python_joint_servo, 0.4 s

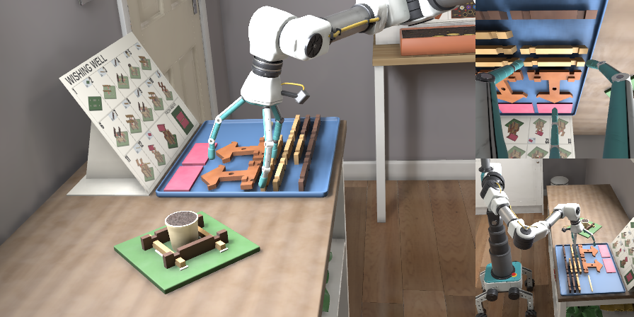R joints 62 63 -71 121 61 -82 -2, 572 -298 842, 25 -1 -97, 50 85 12, 148, tips 0 -80 200, 70 40 200, -70 40 199. Torso joints 330. Base. Camera 315 948 1383, 20 -90 -38, -98 -18 -10
arm.servo_j([1.089, 1.095, -1.242, 2.105, 1.066, -1.428, -0.034])
arm.gripper.move(0.148)
arm.move_thumb(0.000, -0.080, 0.200)
arm.move_index(0.070, 0.040, 0.200)
arm.move_middle(-0.070, 0.040, 0.199)
torso.move(0.330)
base.move(0.000, 0.000, 0.000)

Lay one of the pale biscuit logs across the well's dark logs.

arm.servo_j([1.080, 1.094, -1.246, 2.101, 1.054, -1.418, -0.034])
arm.gripper.move(0.147)
arm.move_middle(-0.068, 0.039, 0.199)
